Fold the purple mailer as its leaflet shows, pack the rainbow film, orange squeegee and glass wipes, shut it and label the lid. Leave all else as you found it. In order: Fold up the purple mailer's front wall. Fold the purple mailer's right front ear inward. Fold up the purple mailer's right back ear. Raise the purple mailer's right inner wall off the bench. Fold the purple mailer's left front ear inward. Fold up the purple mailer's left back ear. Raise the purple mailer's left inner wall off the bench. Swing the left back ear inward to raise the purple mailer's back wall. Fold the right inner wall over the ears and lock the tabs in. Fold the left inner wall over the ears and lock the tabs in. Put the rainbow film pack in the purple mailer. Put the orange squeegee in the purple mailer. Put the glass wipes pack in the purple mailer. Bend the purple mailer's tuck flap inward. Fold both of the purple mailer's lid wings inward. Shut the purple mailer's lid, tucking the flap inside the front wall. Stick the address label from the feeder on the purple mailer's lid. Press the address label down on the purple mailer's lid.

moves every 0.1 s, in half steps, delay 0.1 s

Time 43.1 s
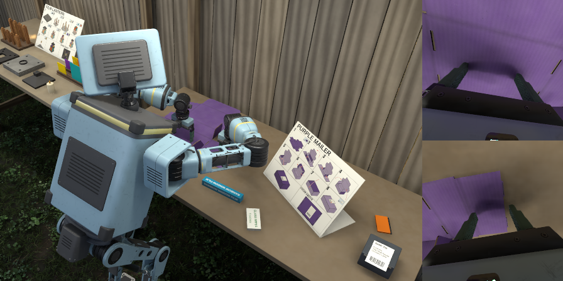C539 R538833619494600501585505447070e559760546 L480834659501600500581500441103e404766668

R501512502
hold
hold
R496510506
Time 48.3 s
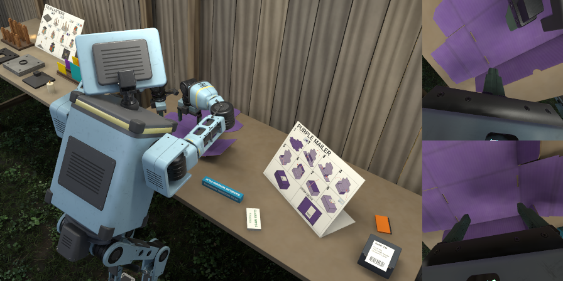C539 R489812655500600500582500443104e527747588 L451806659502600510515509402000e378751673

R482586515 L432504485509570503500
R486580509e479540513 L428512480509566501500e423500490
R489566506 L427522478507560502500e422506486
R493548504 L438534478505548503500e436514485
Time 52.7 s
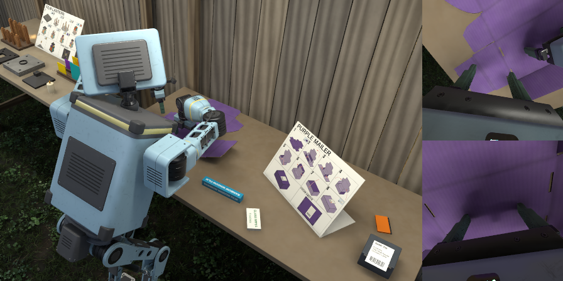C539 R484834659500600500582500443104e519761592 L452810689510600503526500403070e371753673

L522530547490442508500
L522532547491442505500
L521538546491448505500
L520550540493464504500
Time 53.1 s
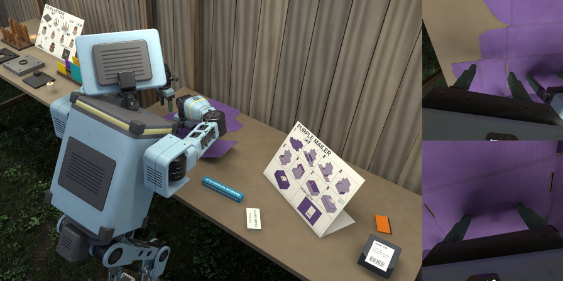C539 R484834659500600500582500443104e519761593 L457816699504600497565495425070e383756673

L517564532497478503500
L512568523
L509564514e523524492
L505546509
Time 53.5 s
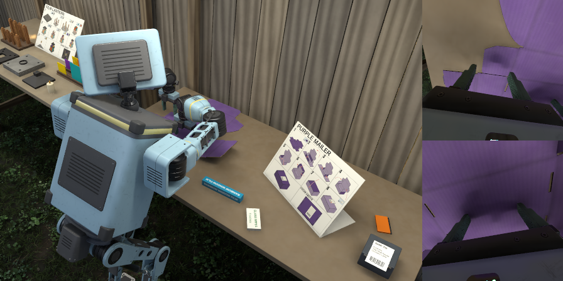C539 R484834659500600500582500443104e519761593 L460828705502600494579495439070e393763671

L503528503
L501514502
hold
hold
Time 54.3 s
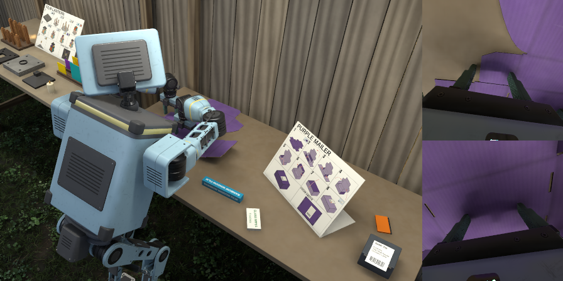C539 R484834659501600501582500443104e519761592 L462834706502600495579495439069e396765670

L513502494501502497500
L508496497503502495500
L506488498
L506486500501500497500
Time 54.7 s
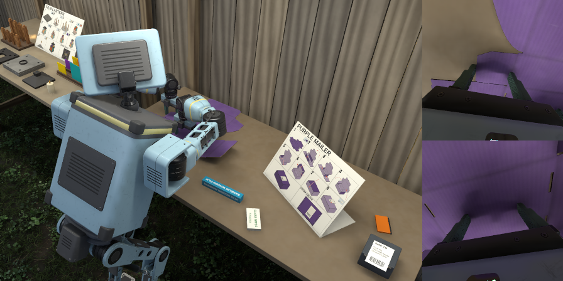C539 R484834659500600500582500443104e519761592 L463833705504600497579495438070e395765670

L506492500506500494500
L506500500513500487500
L506502500517496482500
L509500501516492480500
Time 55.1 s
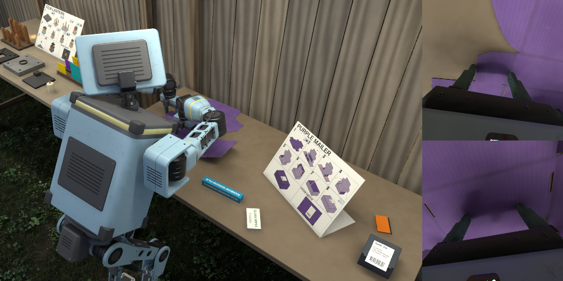C539 R484834659500600500582500443104e519761592 L463832705509599504579495439070e391764671

L509496501507486477500
L511488501499484471500
L515470495491490467500e453496503
L521450487487496468500
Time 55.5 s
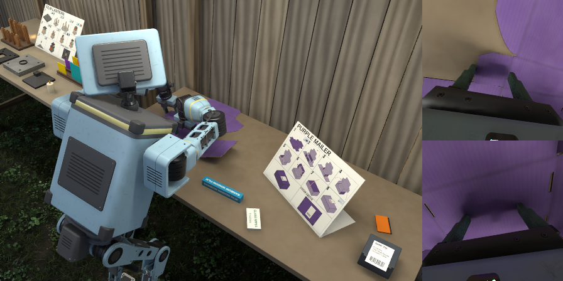C539 R485834659500600500582500443104e519761592 L464830706526596511583484447071e380765673

L533444479482500472500
L543452471478502478500
L551466464474506485500
L550476467475508494500
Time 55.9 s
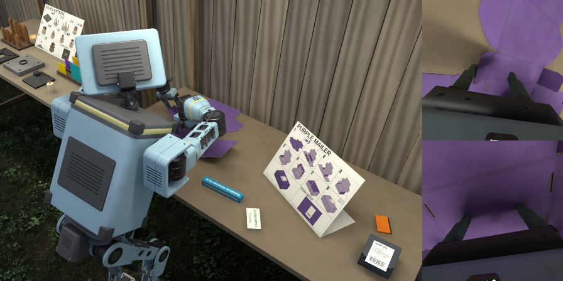C539 R485834659500600500582500443104e519761592 L470819701542591499579463451070e375764673

R501528497 L553488468477510501500
L554498467481510506500
L552512466485508507500
L549524469489504506500e559506489
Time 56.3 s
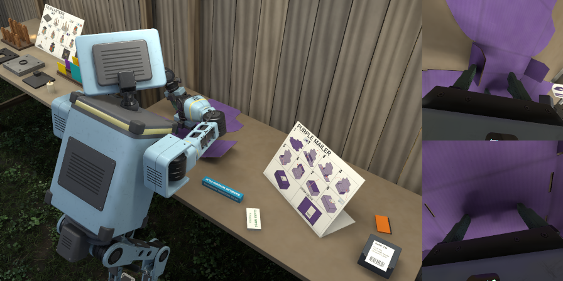C539 R485834659500600500582500443104e519761592 L481816694540590482576457452070e388765672

L542536473493502504500e549510488
L535540480497502503500e538516487
L525536485498502501500e524516490
L511520494
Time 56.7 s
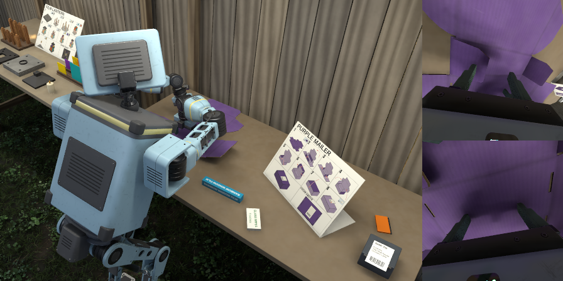C539 R485834659500600500582500443104e519761593 L489823688537590477576457452070e399767669

L491478509504500507500
L472438522509500514500
L454430532511502520500
L434446537511504522500
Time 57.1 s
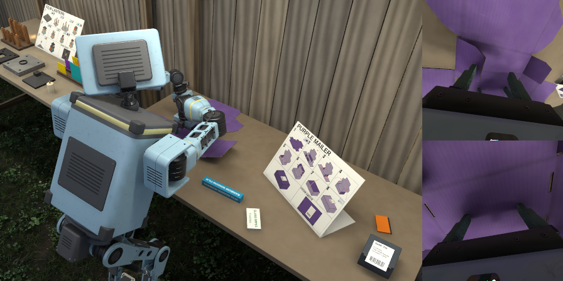C539 R485834659500600500582500443104e519761593 L486816690531593481579464450070e399763670

L416466538512506523500e455460511
L399484540511508522500e446468514
L394500531511508520500
L391512521508508516500
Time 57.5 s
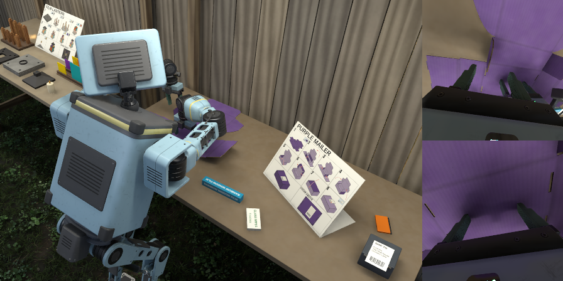C539 R485834659500600500582500443104e519761593 L466809697514598489580482443070e390755672

L391526509506506513500
L392536500503504509500
L395542495503504508500e410506494
L403548494502502506500
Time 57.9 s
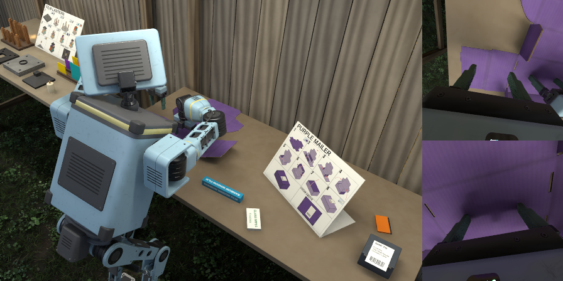C539 R485834659500600500582500443104e519761593 L442815698505600493579492439070e371755673

L422556494501502504500
L444566496501502504500
L465564497
L481558500
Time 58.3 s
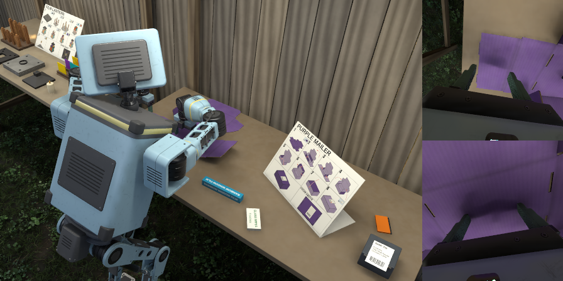C539 R485834659500600500582500443104e519761592 L426827696503600495578495438070e356759671

L494542502
L499524503
L501512502
L501510502
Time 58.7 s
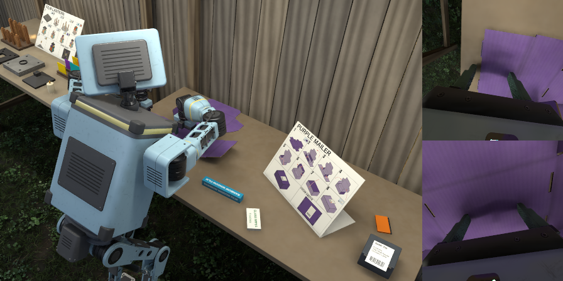C539 R485834659500600500582500443104e519761593 L425834696503600496578495438069e354762670

hold
hold
L506508498
L511508494
L514508491
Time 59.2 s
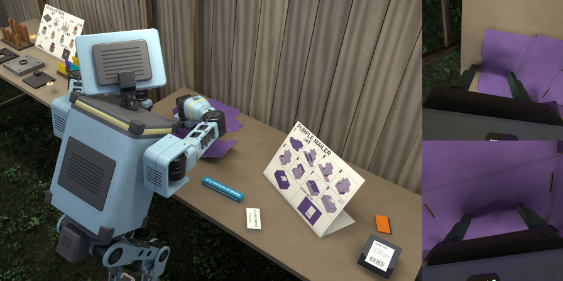C539 R485834659501600500582500443104e519761593 L425834696502600496579496438069e354762670

L514506491e509496503
L511500494499500498500
L508494497501500496500
L506488500
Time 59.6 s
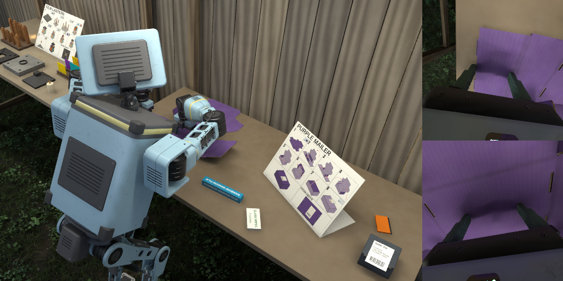C539 R485834659500600500582500443104e519761592 L426834695503600496579495438070e355762670

L506486500501500497500
L506492500508500493500
L506498500515500487500
L506502500516496484500
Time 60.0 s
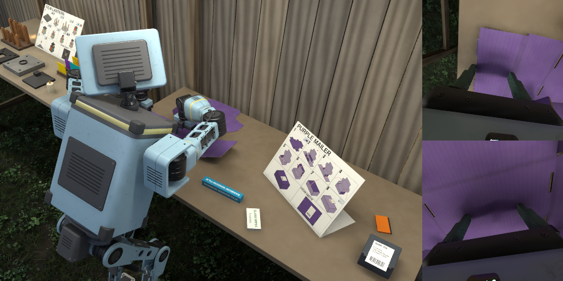C539 R485834659500600500582500443104e519761592 L426832695507600501579495439070e353761670

L509502501515490480500
L509498503506486475500
L509486503498484469500
L512456498487488462500
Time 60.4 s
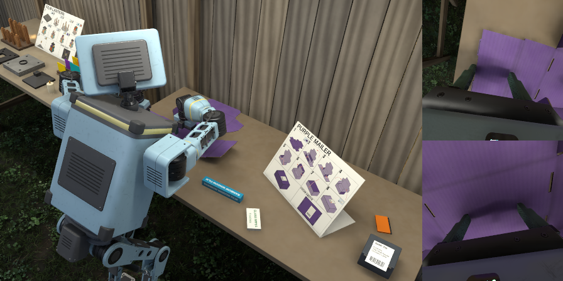C539 R485834659500600500582500443104e519761592 L427831695522597511582488445071e345762667

L515426493480494458500
L525416485477500463500
L533420479476502472500e488480496
L546428472478504484500
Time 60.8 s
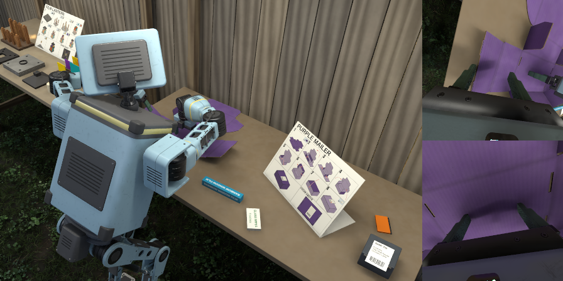C539 R485834659500600500582500443104e519761592 L430816693546589500578460451070e335760662

L556434467479508494500
L565442460480510503500
L568450458481510506500
L570460456484510508500
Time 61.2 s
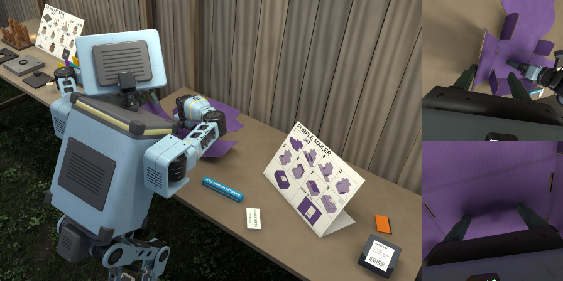C539 R485834659500600500582500443104e519762593 L441802685547587484574451454070e342756666

L570466456485508507500
L559476461491506505500
L541484476497504505500e541484510
L501492504503502508500
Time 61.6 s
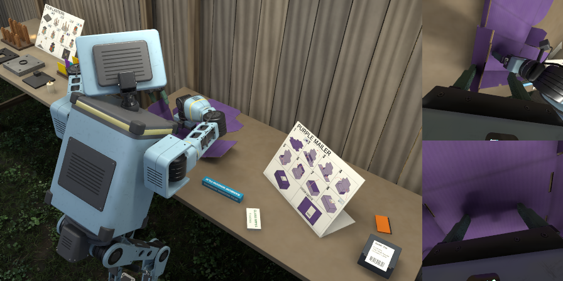C539 R485834659500600500582500443104e519761593 L454795676542587475574451453070e356754671

L462498532506500511500
L434506549509498516500
L430502555511500522500
L445496544511500520500
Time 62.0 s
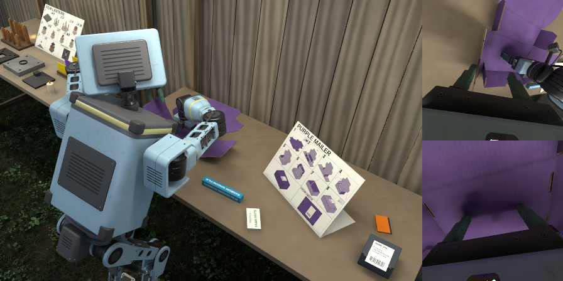C539 R485834659500600500582500443104e519761592 L445795683533592480578462451070e355751671

L465494528509500514500
L484498516
L496500508
hold
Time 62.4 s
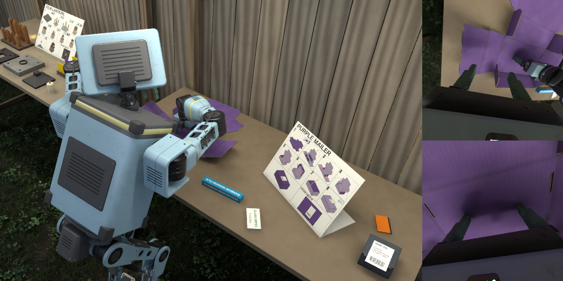C539 R485834659500600500582500443104e519761592 L438794687525596485581471449070e353750670

hold
L515506508505524503540e525492506
R501528496 L528512510509550503500e548492511
L535514510511558503500
L533514510511558503500
